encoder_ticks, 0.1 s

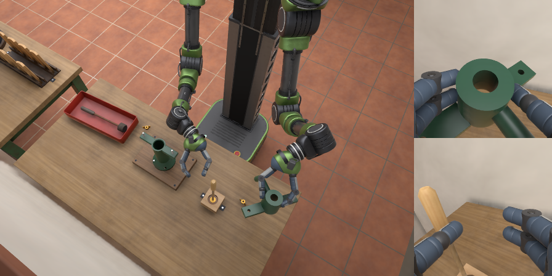R joints -24 14 93 -112 55 -143, 652 157 1081, 81 55 -21, 55 -83 -6, 42, tips 0 -30 146, 12 29 147, -12 28 147. L joints 37 22 119 64 -91 69, 634 443 1235, 91 16 -38, 18 -98 0, 48, tips 0 34 145, 12 -31 145, -12 -32 146. Torso joints 672. Base. Camera 930 396 2101, -37 -25 -89, -54 84 -1
1771,2213,3103,777,2676,419,42,0,-30,146,12,29,147,-12,28,147,2471,2297,3404,2771,1016,2830,48,0,34,145,12,-31,145,-12,-32,146,672,0,0,2048

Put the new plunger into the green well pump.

1723,2208,3097,817,2658,325,42,0,-30,146,12,30,147,-12,29,146,2471,2298,3406,2772,1015,2834,34,0,1,134,12,-5,138,-12,-4,137,672,0,0,2048
